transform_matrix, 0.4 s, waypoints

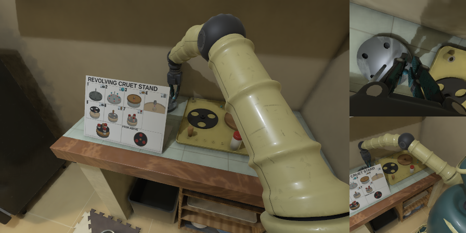R 985 -118 66, -1 1 -100, -38 -93 -1, 15. Base. Camera 135 -11 597, 76 -10 -64, -12 -99 0
matrix: 0.926 -0.377 -0.007 0.985 -0.377 -0.926 0.011 -0.118 -0.010 -0.007 -1.000 0.066; gripper: 0.015
base: 0.000 0.000 0.000

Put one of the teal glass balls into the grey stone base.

matrix: 0.926 -0.377 0.001 0.989 -0.377 -0.926 0.001 -0.116 0.001 -0.001 -1.000 0.052; gripper: 0.011
